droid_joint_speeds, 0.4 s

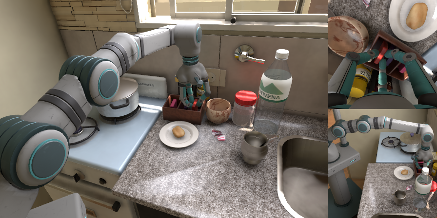R joints -41 58 7 35 -3 80 -96, 645 438 78, 4 -3 -100, -74 67 -5, 17, tips 0 -21 179, 15 9 178, -15 9 178. Camera 267 -251 608, 27 77 -58, 92 -39 -9

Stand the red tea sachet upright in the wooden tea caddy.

[0.00, 0.00, 0.00, 0.00, 0.00, 0.00, 0.00, 0.89, 0.000, -0.017, 0.005, 0.010, 0.010, 0.003, -0.008, 0.009, 0.003]
